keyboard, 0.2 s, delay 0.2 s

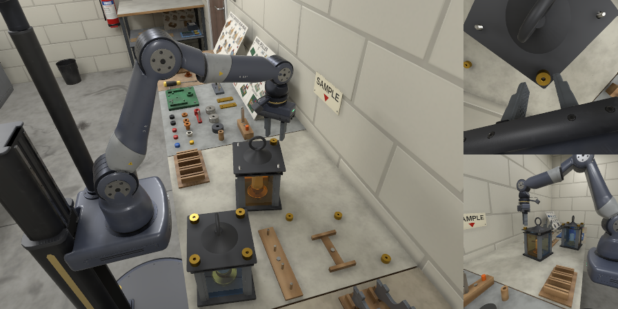R 113 578 810, 0 100 0, -85 0 53, 41. Base. Camera 1652, -3 63 78, 100 5 0

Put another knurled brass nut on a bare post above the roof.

> d34 f24 s29 q10
